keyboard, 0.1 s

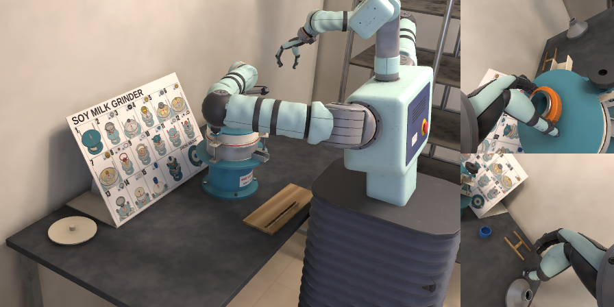R 246 638 1966, 0 100 0, -93 0 38, 39, tips 12 13 104, 20 65 105, 5 65 106. L 46 721 1640, 0 100 -2, 31 -2 -95, 73, tips 13 6 105, 20 -80 106, 5 -79 105. Base. Camera 978, 2 46 89, 100 -5 0

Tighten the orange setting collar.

L> e12 x20 thumb 0 -6 0 index 0 3 0 middle 0 2 0
